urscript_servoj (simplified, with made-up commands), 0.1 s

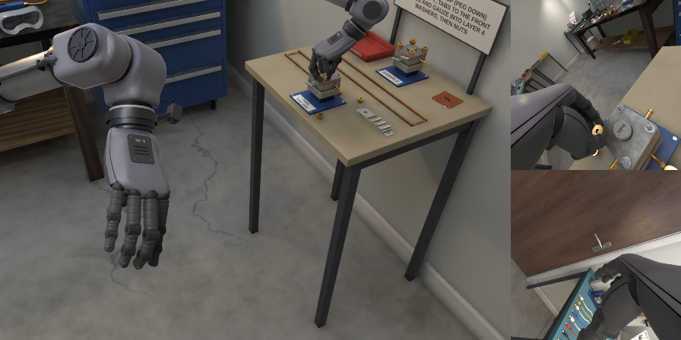R joints -17 26 135 159 94 -157, 339 -368 292, -13 -48 -87, 90 -41 10, 96, tips 15 -12 123, 26 105 124, 5 106 125, -16 106 122, -40 102 103. L joints 2 32 72 52 -108 -149, 266 468 103, 1 -1 -100, 76 65 0, 10, tips 15 -34 124, 22 -60 125, 5 -58 124, -12 -42 56, -28 -40 51. Torso joints 734. Base. Camera 701 -661 797, -37 65 -66, 86 52 3
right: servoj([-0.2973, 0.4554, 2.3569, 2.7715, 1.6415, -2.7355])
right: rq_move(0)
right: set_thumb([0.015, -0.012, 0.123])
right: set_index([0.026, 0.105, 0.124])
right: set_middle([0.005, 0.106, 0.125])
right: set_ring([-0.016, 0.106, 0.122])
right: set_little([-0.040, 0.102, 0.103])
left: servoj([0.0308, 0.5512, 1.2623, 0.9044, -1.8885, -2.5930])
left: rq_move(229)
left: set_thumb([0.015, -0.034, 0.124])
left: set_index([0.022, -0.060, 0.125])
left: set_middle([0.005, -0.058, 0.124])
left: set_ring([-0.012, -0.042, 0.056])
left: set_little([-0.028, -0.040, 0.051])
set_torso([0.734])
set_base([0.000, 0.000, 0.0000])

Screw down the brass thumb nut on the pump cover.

right: servoj([-0.2966, 0.4586, 2.3560, 2.7760, 1.6425, -2.7326])
left: servoj([0.0445, 0.5188, 1.2625, 0.8147, -1.9311, -2.6657])
left: rq_move(255)
left: set_thumb([0.018, -0.061, 0.111])
left: set_index([0.021, -0.044, 0.118])
left: set_middle([0.005, -0.047, 0.118])
left: set_little([-0.027, -0.039, 0.052])
set_base([0.000, 0.000, 0.0001])
